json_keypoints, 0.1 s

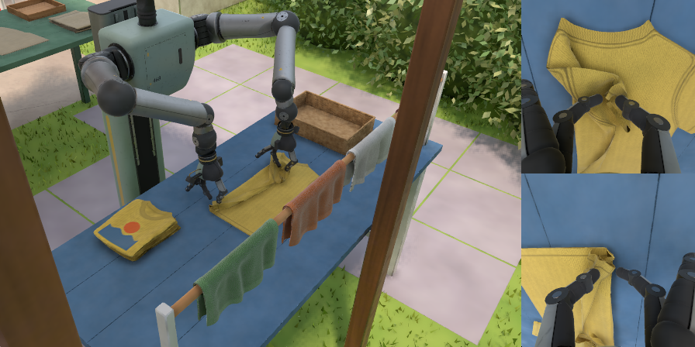R 487 -157 820, 13 0 -99, -99 0 -13, 23, tips 0 -22 145, 23 102 130, 0 19 146, -23 102 130. L 556 145 817, 0 0 -100, 100 1 0, 18, tips 0 20 144, 23 -102 129, 0 -16 146, -23 -101 130. Base. Camera 1369 -1086 1908, -47 64 -61, 79 61 3
{"right": {"points": [470.5, -157.3, 939.4, 507.9, -156.9, 823.4, 465.1, -157.0, 817.6], "thumb": [0.0, -21.6, 144.9], "index": [23.0, 101.6, 130.1], "middle": [0.0, 19.3, 146.3], "ring": [-23.0, 102.1, 129.7]}, "left": {"points": [556.4, 144.8, 937.3, 574.9, 145.5, 817.3, 537.2, 145.1, 817.4], "thumb": [0.0, 19.8, 144.4], "index": [23.0, -102.3, 129.5], "middle": [0.0, -15.5, 145.9], "ring": [-23.0, -100.8, 130.2]}, "base": [0.0, 0.0, 0.000]}

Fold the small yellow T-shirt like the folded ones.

{"right": {"points": [465.6, -157.7, 929.4, 506.1, -157.1, 814.4, 463.2, -157.2, 807.5], "thumb": [0.0, -21.3, 145.1], "index": [23.0, 102.6, 129.0], "middle": [0.0, 19.7, 146.5], "ring": [-23.0, 103.1, 129.5]}, "left": {"points": [556.3, 143.7, 929.7, 575.9, 144.4, 809.7, 536.1, 144.0, 809.8], "thumb": [0.0, 19.2, 145.1], "index": [23.0, -102.7, 129.0], "middle": [0.0, -18.5, 146.4], "ring": [-23.0, -102.8, 129.2]}, "base": [0.0, -0.1, 0.000]}
